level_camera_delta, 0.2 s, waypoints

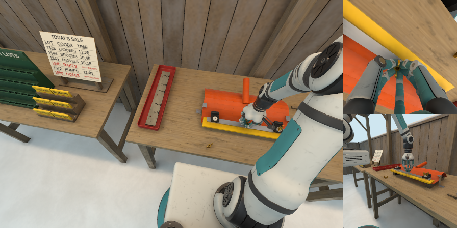R 403 737 405, 1 100 0, -89 0 45, 9, tips 0 -20 147, 11 -3 146, 5 6 145, -6 7 146, -16 -5 147. Base. Camera 833, 0 85 53, 100 0 0

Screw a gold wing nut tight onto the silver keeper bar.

R501502503500553501491t500514493i482505489m490488489r512485488l520498490 B500500500
